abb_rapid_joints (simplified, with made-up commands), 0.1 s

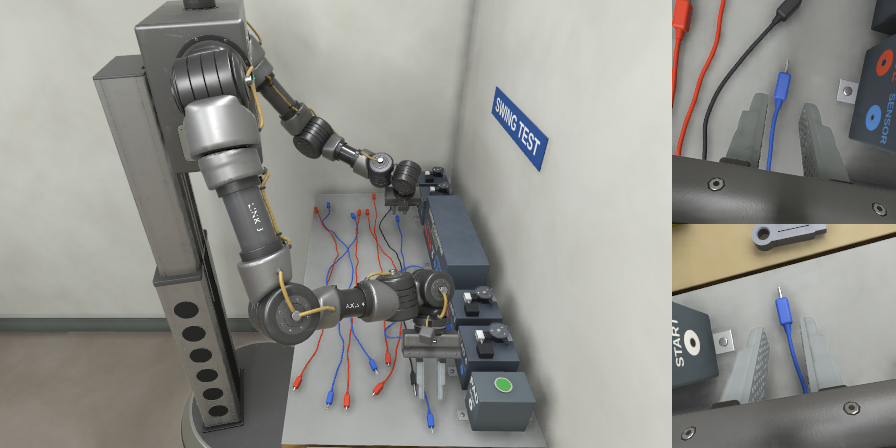R joints 7 31 -24 86 7 -100 115, 404 -486 834, -13 -56 -82, -97 23 0, 26. L joints 32 3 -52 60 9 -96 112, 550 177 836, 10 49 -87, 98 -20 0, 26. Torso joints 916. Base. Camera 146 -963 1590, 13 82 -56, 98 -18 -3
T_ROB_R: MoveAbsJ [6.7,30.6,-23.9,86.0,7.0,-99.9,114.7], v10, fine, tool0;
T_ROB_R: g_MoveTo 25.9;
T_ROB_L: MoveAbsJ [32.0,3.1,-51.7,60.3,8.8,-95.9,111.9], v10, fine, tool0;
T_ROB_L: g_MoveTo 26.0;
Set_torso [915.9];
Set_base [0.0,0.0,0.0];

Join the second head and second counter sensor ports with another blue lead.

T_ROB_R: MoveAbsJ [6.5,30.2,-23.5,81.7,7.1,-95.6,114.3], v200, fine, tool0;
T_ROB_L: MoveAbsJ [31.8,2.7,-51.1,55.8,8.8,-91.5,111.7], v200, fine, tool0;
